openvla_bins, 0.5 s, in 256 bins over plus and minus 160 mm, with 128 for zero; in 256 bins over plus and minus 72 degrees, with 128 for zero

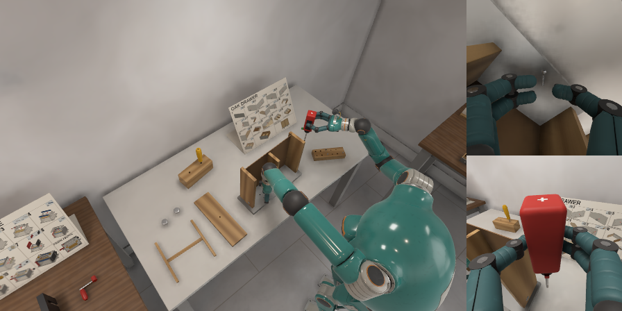R 375 -166 1449, -89 -14 43, 38 -75 54, 35, tips 0 -26 144, 12 26 147, -12 26 146. L 169 208 1537, 2 60 80, -9 80 -60, 19, tips 0 18 129, 12 -17 130, -12 -17 130. Base. Camera 1403, -2 -60 -80

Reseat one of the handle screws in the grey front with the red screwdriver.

128 128 128 128 128 128 40 128 128 128 128 128 128 128 128 128 130 135 139 128 128 129 37 128 128 128 128 128 128 128 128 128 128 128 128
